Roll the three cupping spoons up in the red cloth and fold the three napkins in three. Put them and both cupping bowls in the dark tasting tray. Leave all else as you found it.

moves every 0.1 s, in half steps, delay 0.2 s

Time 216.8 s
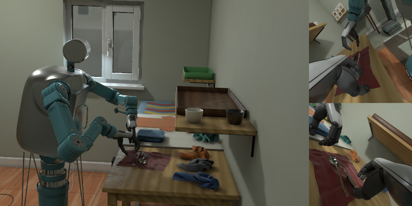C512 R475660706533594510589465529036t515521624i521573625m504572625e418631623 L472662757500600499477500597036t515478625i521428625m504428625e439620847

R486500502493472509500 L497504496500504500500
R486504504493470509500 L497504496
R486504504493470509500 L499504494500502500500
R487504506493470509500e512466488 L499504494500502500500
R487504506493470509500 L499504496500504500500
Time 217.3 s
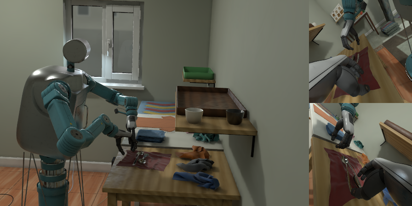C512 R471660706523597511582475551036t515521624i521573625m504572625e419622617 L471663756500600499479501598036t515478625i521428625m504428625e439620846

R487506508493470509500 L499504496
R487508508493470507500 L499504494500502500500
R489508508493470507500 L499506494500502500500
R489508510493470509500 L497506494500504500500
R491510509493470509500 L497506494
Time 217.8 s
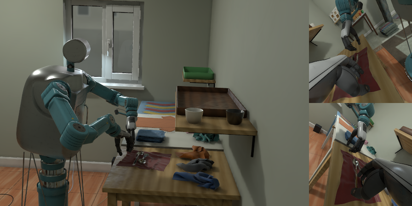C512 R467662708512599509565485575036t515521624i521573625m504572625e423615615 L471664755500600499482500598036t515478625i521428625m504428625e440621845

R491510509493470509500 L499508494500502500500
R493512507493472507500 L499510494500504500500
R497514506495474505500 L497510494
R497516506494476503500 L497512494500504500500
R497520505494478503500 L497516494
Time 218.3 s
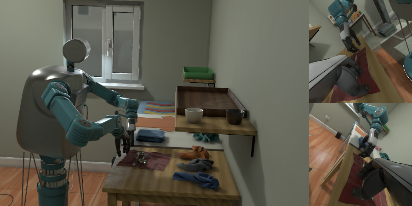C512 R464665710503600505543494590036t515521624i521573625m504572625e428612617 L471666753500600499485500599036t515478625i521428625m504428625e441622843

R499520504496482503500 L497518494500504500500
R499520504498484502500 L499516496
R500516502498488500500 L499512496
R500512502498490500500 L499508496
L500504498
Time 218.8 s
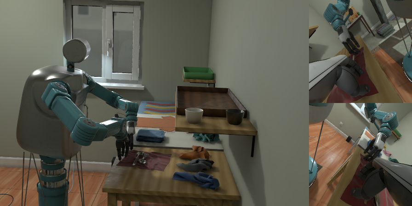C512 R464669711500600502528498596036t515521624i521573625m504572625e432612620 L470669752500600500488500599036t515478625i521428625m504428625e441624842

L500502500500502500500
hold
hold
R500506500 L500504500
R500512500 L500510500
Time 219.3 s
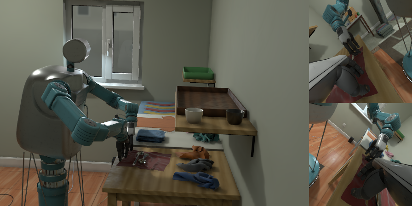C512 R464671711500600501523499597036t515521624i521573625m504572625e433612621 L470671752500600500488500599036t515478625i521428625m504428625e441624841

R500514500 L498514500
R500512500 L498514500
R500512500 L500512500
R500512500 L502512500
hold
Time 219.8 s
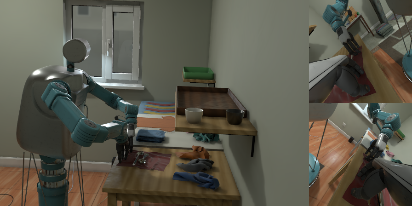C512 R464673711500600501523499597036t515521624i521573625m504572625e433613621 L470673752500600500488500599036t515478625i521428625m504428625e440625841

L500502500
hold
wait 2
R500504500 L500504500
L500506500
R500504500 L500508500
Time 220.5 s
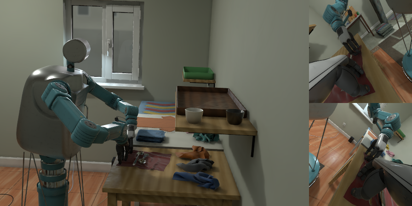C512 R464675711500600501523499597036t515521624i521573625m504572625e433614622 L470675752500600500488500599036t515478625i521428625m504428625e440626841

R500504500 L500510500
R500506500
hold
L500508500i500499500
R500508500
R500508500500500500500 Li501499500
L498506502
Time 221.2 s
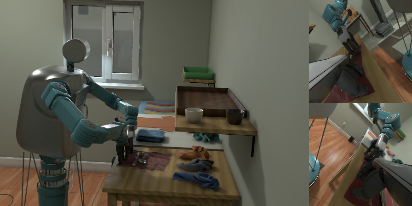C512 R464675711500600501524499597037t515521624i521573625m504572625e433614622 L470675751500600500488500599036t515479625i521428625m504428625e440626841

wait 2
Rt500501500 L500506500
R500506500500500500500
R500506500498500500500 L500508500502500502500
R500506500496500501500 L500508500504500501500t500500499
hold
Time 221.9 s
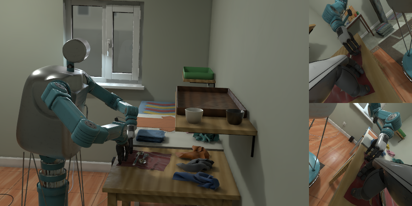C512 R464675711500600500524500597037t515521624i521573625m504572625e433614622 L470675751500600500488500599036t515479624i522427625m504428625e440626841

R500508498i500500501 Li499499501
Lt500500501
Rm501501501 Lt500501501
R500508498m500501500
hold
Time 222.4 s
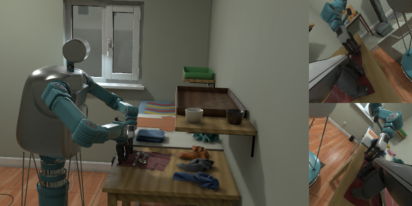C512 R464675711500600499524501597036t515521624i521572625m504572625e433614623 L470675751500600501489499599036t515479624i521428625m504428625e440626840

Ri501501500 Li500498500
Lt500499500
Rt500503500i500497500m500498500 Lt500496500i500503500m500502500
R500508500t500505500i500496500m500496500 L500508500t500494500i500504500m500504500
R500508502m500496500 L502508498i500505500m500504500
R500508502t500504500i500495500m500496500 Lt500495500i500505500m500504500
R500508502t500504500m500496500 L502508500t500495500i500505500m500504500
R500508502t500504500i500496500m500496500 L502510498t500495500i500505500m500504500
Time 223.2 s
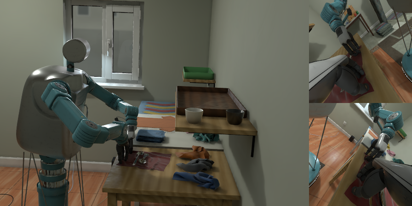C512 R464675712500600499524501597029t515525624i521569625m504569625e434614623 L470675751500600501489499599028t515474625i521431625m504432625e440626840

R500508502t500504500i500495500m500496500 L500510498t500495500i500506500m500504500
R500508502t500504500m500496500 L500508498t500495500i500506500m500504500
R502508502t500504500i500495500m500496500 L500510498t500495500i500506500m500504501
R502508502t500505500i500495500m500496500 L500510500t500495500i500507500m500504501
R503508504t500505500i500495500m500495500 L500510500t500495500i500507500m500505500
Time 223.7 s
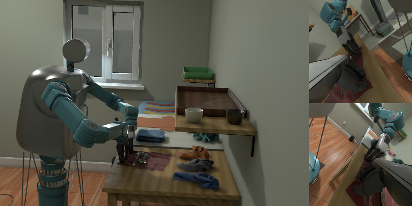C512 R464675713500600499524501597018t515530624i521563625m504563625e434615624 L470675749500600501489499599014t515467625i521437626m504438625e441627839

R501508504t500505500i500495500m500495500 L500510500t500495500i500507500m500506500
R500508502t500505500i500495500m500495500 L500510500t500495500i500508499m500506500
R500508502t500505500i500495500m500495500 L500510500t500494500i500509499m500506500
R502508502t500506500i500494500m500495500 L500510500t500494499i500508498m500506499
Rt500506500i500494500m500495500 Lt500494499i500503499m500506499
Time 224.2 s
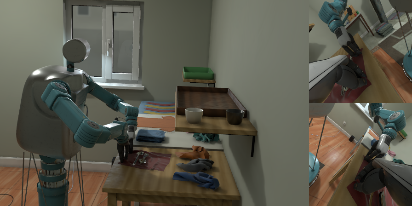C512 R464675714500600499524501597004t515537625i521556626m504555625e435615625 L470675748500600501488499599000t515460625i521446626m504446626e442627838

R500508500t500507499i500493499m500495500 Lt501492498i499507498m500503499
Rt500503499i500493498m500494500 Lt502482493i498513495m500505497
Rt501513496i499490497m501496498 Lt503472488i497519492m501509495
Rt503524491i498485494m501493496 Lt504470486i497522490
Rt504532486i497480491m501491494 Lm501510495
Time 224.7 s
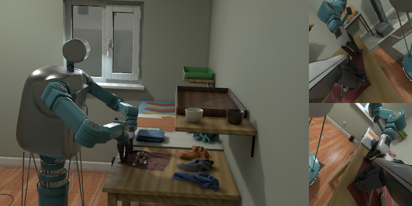C512 R464675715500600498524501597000t515538626i521552626m504551626e436615625 L470675748500600501489499599000t515460626i522448626m504449626e442627837

Li496519491
hold
hold
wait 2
R503498495501500506500 L505500503501500504500
R507490495502500512500 L507492505499498510500
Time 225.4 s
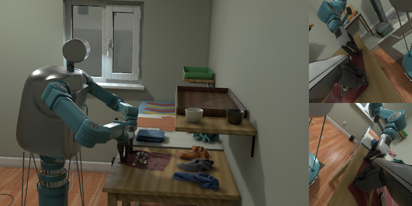C512 R464675715500600498524502597000t514540625i523549625m504550626e436615625 L470675748500600501489499599000t514459625i522450626m504449626e442627837

R511478494502500514500 L509482505500498514500
R511472494502498516500 L511476505500500516500
R513474494502498518500 L515478504500500518500
R517478494503500520500 L517482506501500520500
R521480493501500520500 L519482505501500520500
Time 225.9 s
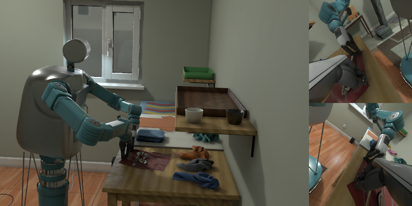C512 R466671714491600500523502597000t514540625i523550625m504551626e438613626 L471672748491600501488498599000t514459625i522450626m504448626e444626836

R525482490499500522500 L521484505501500520500
R527484490499500522500 L523486507503500522500
R529486490501500522500 L525488507503500522500
R531488490501500520500 L527490506503498522500
R531490490499500518500 L527492508503498520500
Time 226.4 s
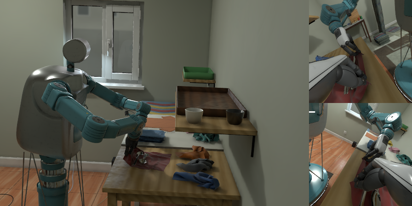C512 R471666713473596502522505597000t514540625i523550626m504551626e442611629 L475667748473596501489496599000t514459625i522449626m504448626e449623831

R527494490498500516500 L523496509502500516500
R521498491500500512500 L517498508503500510500
R511500490i496481491 L509500507503500506500t505472487
hold
hold
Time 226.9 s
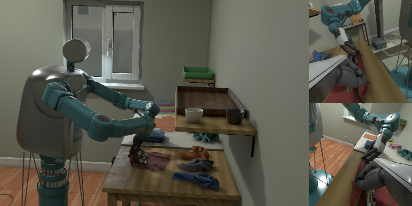C512 R477663712458591503522506597000t514541625i523550626m504552626e446611635 L480665748459591501490494599000t513458625i522449626m504447627e453622825

hold
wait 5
R507502495498500502500 L507504505502500502500
R516502496497500506500 L511504505503500506500
R522504497497500508500 L514506502503500508500
R526506498499500510500 L518506500503500510500
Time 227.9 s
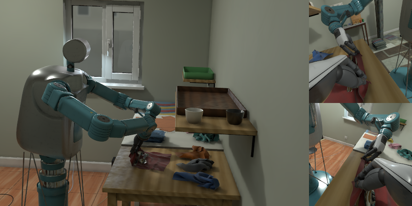C512 R478663712457590504522506597000t514542625i522552626m504553626e447612636 L481665748457590501490494599000t513458625i522449626m504447627e454622824

R528506498499498510500 L520506499501500510500
R528506500499498510500 L520506499501500510500
R526506500499500508500 L518508500501500510500
R526506500499500508500 L518508498501500510500
R526508500499500508500 L518508498501500508500
